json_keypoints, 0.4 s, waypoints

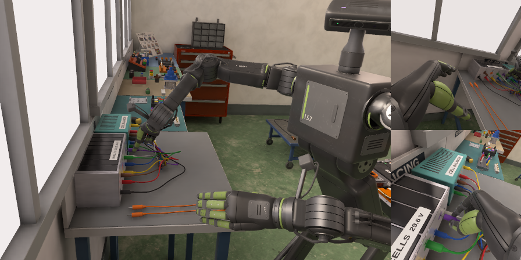R 579 -403 87, 40 -15 -91, -33 -94 1, 0, tips 16 36 124, 16 57 126, 6 45 63, -10 43 56, -22 42 51. L 525 162 191, -2 -85 -53, -96 17 -23, 96, tips 15 12 123, 21 -106 124, 4 -106 125, -13 -107 122, -28 -104 102. Base. Camera 872 685 602, -42 -83 -36, -90 42 6
{"right": {"points": [531.3, -385.7, 195.3, 582.5, -393.9, 86.6, 575.8, -412.7, 86.7], "thumb": [15.8, 36.0, 124.4], "index": [15.7, 57.0, 126.4], "middle": [6.5, 44.8, 63.0], "ring": [-10.0, 42.9, 55.7], "little": [-22.1, 42.3, 51.0]}, "left": {"points": [527.5, 263.6, 254.8, 469.9, 171.5, 177.6, 581.0, 152.2, 204.8], "thumb": [15.0, 12.0, 123.1], "index": [21.1, -105.7, 124.2], "middle": [4.0, -106.2, 125.3], "ring": [-12.6, -106.9, 121.5], "little": [-28.2, -104.4, 102.2]}, "base": [0.0, 0.0, 0.000]}

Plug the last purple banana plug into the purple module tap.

{"right": {"points": [537.7, -386.5, 195.8, 589.2, -394.6, 87.2, 582.6, -413.4, 87.3], "thumb": [21.0, 58.9, 115.2], "index": [20.7, 32.6, 115.9], "ring": [-10.1, 43.1, 55.3], "little": [-21.7, 42.3, 51.0]}, "left": {"points": [528.1, 263.4, 254.8, 470.4, 171.4, 177.4, 581.5, 152.1, 204.5]}, "base": [0.0, 0.1, 0.000]}
